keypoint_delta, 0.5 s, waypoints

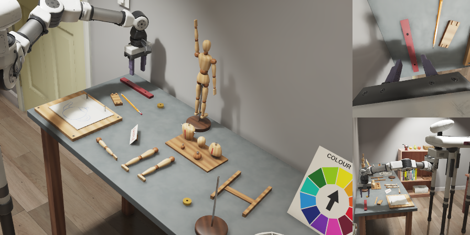R -106 962 1846, -1 100 1, -71 0 -70, 50. Base. Camera 1056, 3 54 84, 100 -6 0

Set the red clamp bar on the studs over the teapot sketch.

R497581502495500494507500508 B500500500
